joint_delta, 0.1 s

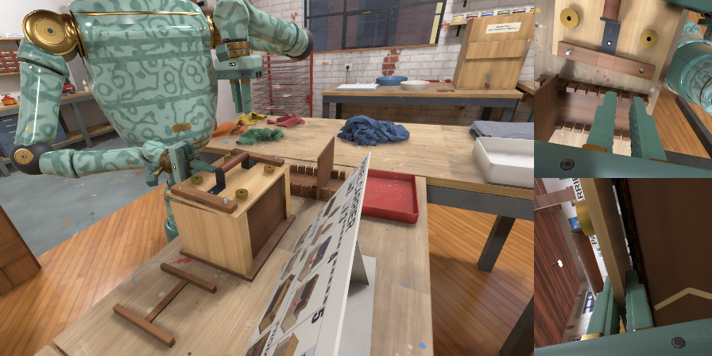R joints 14 31 -69 111 -50 -52 14, 401 -30 183, 90 42 -8, -8 -4 -100, 8. L joints 78 28 -72 112 131 -133 65, 383 94 321, 1 0 -100, -90 -43 -1, 15. Torso joints 516. Base. Camera 962 -253 457, -73 51 -46, 60 80 -7

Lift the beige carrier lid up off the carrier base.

R502502488489445492554492 L500500499502500500502500 B500500500
